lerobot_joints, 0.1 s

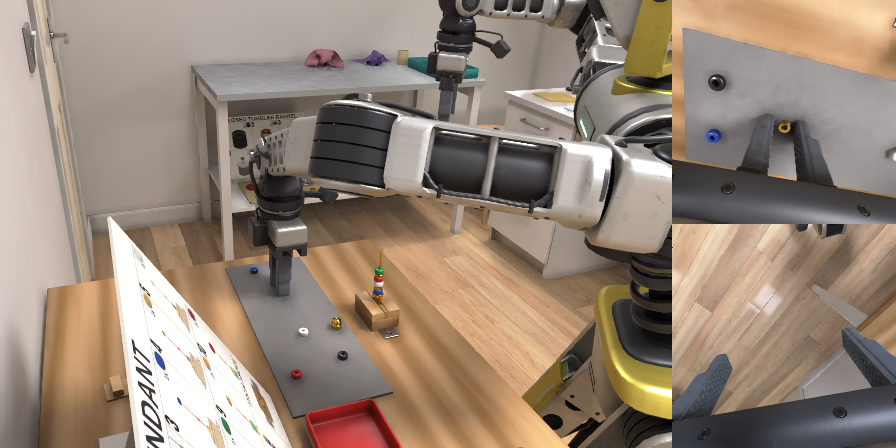R joints 1 107 14 124 113 -93 37, 308 -348 207, 0 0 -100, 0 100 0, 110. L joints 96 9 -116 72 104 -69 96, 505 34 17, 1 1 -100, -61 79 0, 21. Torso joints 409. Base. Camera 230 778 506, 22 -87 -44, -96 -26 4
{"right_j1.pos": 1.4, "right_j2.pos": 106.9, "right_j3.pos": 14.1, "right_j4.pos": 124.3, "right_j5.pos": 112.7, "right_j6.pos": -92.8, "right_j7.pos": 36.8, "right_grip.pos": 100, "left_j1.pos": 96.0, "left_j2.pos": 9.2, "left_j3.pos": -115.6, "left_j4.pos": 71.6, "left_j5.pos": 103.5, "left_j6.pos": -69.2, "left_j7.pos": 96.3, "left_grip.pos": 19, "t1.pos": 408.7, "forward.pos": 0.0, "left.pos": 0.0, "turn_left.pos": 0.0}

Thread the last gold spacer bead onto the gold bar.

{"right_j1.pos": 1.4, "right_j2.pos": 106.9, "right_j3.pos": 14.1, "right_j4.pos": 124.3, "right_j5.pos": 112.7, "right_j6.pos": -92.8, "right_j7.pos": 36.8, "right_grip.pos": 100, "left_j1.pos": 96.0, "left_j2.pos": 9.2, "left_j3.pos": -115.6, "left_j4.pos": 71.7, "left_j5.pos": 103.5, "left_j6.pos": -69.2, "left_j7.pos": 96.3, "left_grip.pos": 0, "t1.pos": 408.7, "forward.pos": 0.0, "left.pos": 0.0, "turn_left.pos": 0.0}
